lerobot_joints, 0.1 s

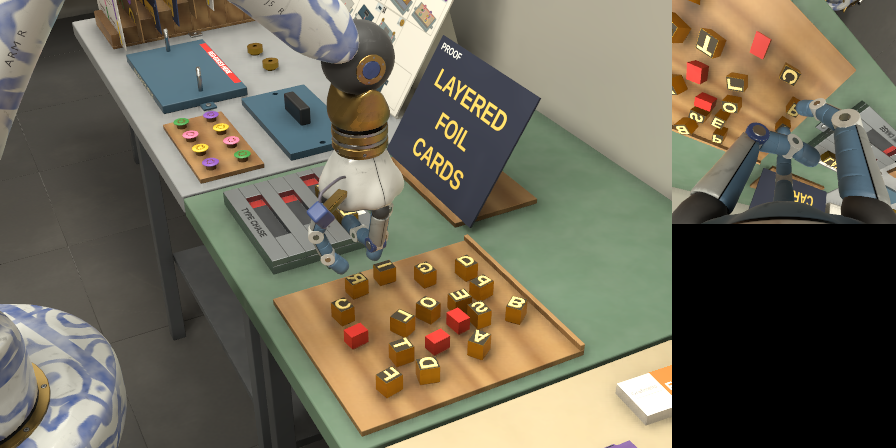R joints 5 30 -17 106 12 45 -100, 488 -135 61, 1 1 -100, 31 95 1, 36, tips 0 29 102, 21 12 147, -21 12 147. Torso joints 539. Base. Camera -188 -708 689, 62 56 -54, 65 -76 -4
{"j1.pos": 4.6, "j2.pos": 30.1, "j3.pos": -16.6, "j4.pos": 106.4, "j5.pos": 12.4, "j6.pos": 45.1, "j7.pos": -99.7, "grip.pos": 25, "thumb_x.pos": 0.0, "thumb_y.pos": 28.6, "thumb_z.pos": 102.4, "index_x.pos": 21.2, "index_y.pos": 12.4, "index_z.pos": 146.9, "middle_x.pos": -21.4, "middle_y.pos": 12.3, "middle_z.pos": 146.7, "t1.pos": 538.7, "forward.pos": 0.0, "left.pos": 0.0, "turn_left.pos": 0.0}

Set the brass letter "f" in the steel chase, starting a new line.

{"j1.pos": 12.7, "j2.pos": 27.9, "j3.pos": -16.3, "j4.pos": 110.4, "j5.pos": 11.8, "j6.pos": 43.2, "j7.pos": -110.3, "grip.pos": 25, "thumb_x.pos": 0.0, "thumb_y.pos": 28.6, "thumb_z.pos": 102.5, "index_x.pos": 21.1, "index_y.pos": 12.4, "index_z.pos": 146.9, "middle_x.pos": -21.4, "middle_y.pos": 12.2, "middle_z.pos": 146.8, "t1.pos": 538.7, "forward.pos": -0.1, "left.pos": -0.1, "turn_left.pos": 0.0}
